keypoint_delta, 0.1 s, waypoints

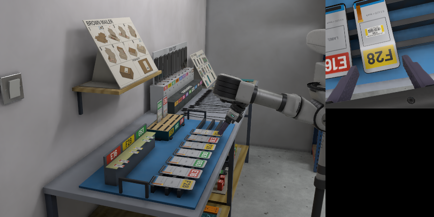R 283 569 1556, -48 86 16, 31 -1 95, 78. Camera 632, 0 28 96, 100 1 0

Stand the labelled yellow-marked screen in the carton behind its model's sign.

R497504502502500500501500500
